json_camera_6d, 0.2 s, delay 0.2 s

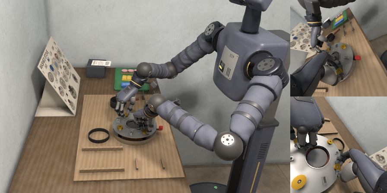R -89 81 1510, -5 87 48, -80 25 -54, 15, tips 9 33 123, 24 63 124, 5 64 124, -10 42 56, -22 42 51. L 4 145 1401, -6 87 48, 43 46 -78, 15, tips 17 -32 123, 23 -60 124, 5 -64 125, -10 -42 57, -22 -42 52. Base. Camera 1732, 5 -87 -48
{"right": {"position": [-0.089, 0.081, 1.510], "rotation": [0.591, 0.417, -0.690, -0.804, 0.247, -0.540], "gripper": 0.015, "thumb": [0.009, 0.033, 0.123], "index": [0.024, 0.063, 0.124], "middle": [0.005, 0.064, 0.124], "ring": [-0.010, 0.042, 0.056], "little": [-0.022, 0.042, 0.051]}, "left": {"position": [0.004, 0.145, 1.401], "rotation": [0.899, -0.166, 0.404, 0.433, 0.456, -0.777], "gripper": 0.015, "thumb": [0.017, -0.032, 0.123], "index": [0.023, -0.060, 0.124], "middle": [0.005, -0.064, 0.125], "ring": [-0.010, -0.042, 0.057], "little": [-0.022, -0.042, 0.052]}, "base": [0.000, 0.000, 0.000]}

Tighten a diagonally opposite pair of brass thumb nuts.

{"right": {"position": [-0.091, 0.080, 1.510], "rotation": [0.791, 0.332, -0.515, -0.610, 0.353, -0.709], "gripper": 0.004, "thumb": [0.009, 0.034, 0.123], "index": [0.024, 0.062, 0.124], "middle": [0.005, 0.064, 0.124], "ring": [-0.010, 0.042, 0.057], "little": [-0.022, 0.041, 0.052]}, "left": {"position": [0.002, 0.146, 1.401], "rotation": [0.969, 0.159, -0.189, -0.242, 0.456, -0.856], "gripper": 0.000, "thumb": [0.014, -0.050, 0.117], "index": [0.022, -0.053, 0.122], "middle": [0.006, -0.052, 0.120], "ring": [-0.011, -0.043, 0.057], "little": [-0.021, -0.042, 0.051]}, "base": [0.000, 0.000, 0.000]}
